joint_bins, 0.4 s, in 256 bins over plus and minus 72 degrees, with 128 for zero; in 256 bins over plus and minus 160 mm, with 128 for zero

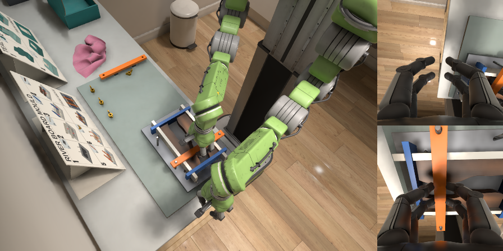R joints -37 -9 78 33 135 128 -97, 441 75 907, 0 0 -100, -2 -100 0, 18, tips 19 -17 146, 18 17 146, -18 17 146, -18 -17 146. L joints 9 0 74 34 128 137 -146, 549 270 947, 0 0 -100, 8 -100 0, 20, tips 19 18 147, 18 -18 147, -18 -18 146, -18 17 146. Torso joints 737. Base. Camera 794 357 1789, -37 -37 -85, -78 62 7

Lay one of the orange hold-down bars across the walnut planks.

128 128 126 129 129 126 129 20 128 112 135 128 153 141 128 151 140 128 105 140 128 128 128 128 128 128 128 40 128 128 128 128 128 128 128 128 128 128 128 128 128 128 128 128
